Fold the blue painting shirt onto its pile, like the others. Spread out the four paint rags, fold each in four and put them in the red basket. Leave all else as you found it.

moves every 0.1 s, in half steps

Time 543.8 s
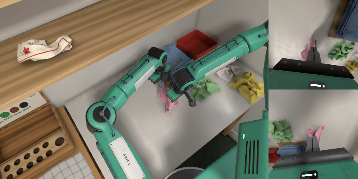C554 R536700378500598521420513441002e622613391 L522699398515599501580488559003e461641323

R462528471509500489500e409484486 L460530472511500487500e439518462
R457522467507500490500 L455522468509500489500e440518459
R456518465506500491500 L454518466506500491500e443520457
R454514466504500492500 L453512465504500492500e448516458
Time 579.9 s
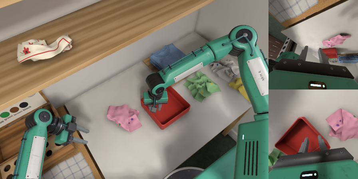C554 R510711369501600500400501500034e595628396 L436689327559581500501500600038e415653235

R444526459501528502500
R446530462498528501500e432506477
R455528468498522501500
R468520476501516502500
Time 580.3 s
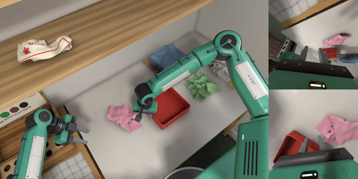C554 R498717361501600500402501519034e581629391 L436689327559581500501500600038e415653235

R482514485501510502500
hold
hold
hold
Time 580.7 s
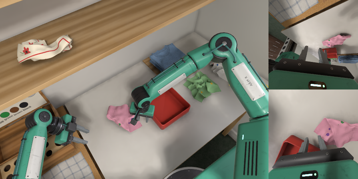C554 R496718359500600500403500523034e578630390 L436689327559581500501500600038e415653235

R502500499500500500500
R502502499
R498506497
R492514496500502500500
